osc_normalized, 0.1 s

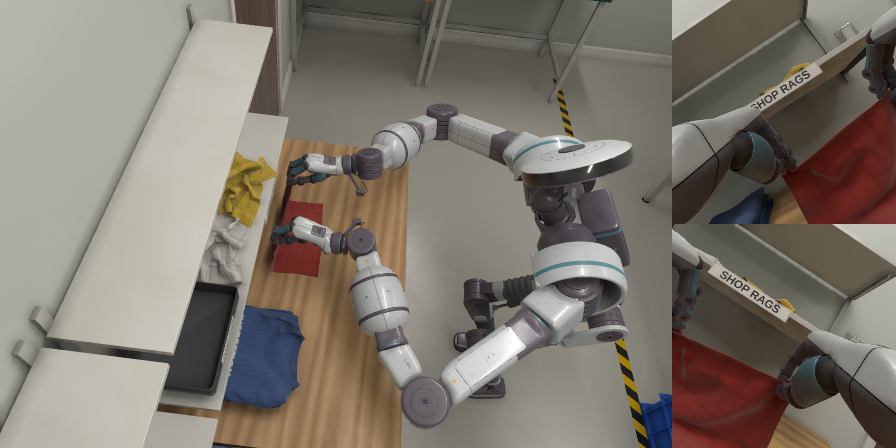R 876 -166 943, 69 6 -72, 71 6 70, 0, tips 23 57 152, 31 73 154, 5 65 154. L 876 65 942, 69 -6 -72, -72 6 -69, 0, tips 17 -59 151, 35 -60 154, 6 -73 153. Base. Camera 713 890 2194, 1 -59 -81, -99 -10 7

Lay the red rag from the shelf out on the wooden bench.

[-0.005, -0.002, -0.031, 0.000, 0.000, 0.000, 1.00, 0.000, 0.000, 0.000, 0.000, 0.000, 0.000, 0.000, 0.000, 0.000, -0.003, 0.002, -0.041, 0.000, 0.000, 0.000, 1.00, 0.000, 0.000, 0.000, 0.000, 0.000, 0.000, 0.000, 0.000, 0.000, 0.000, 0.000, 0.000]
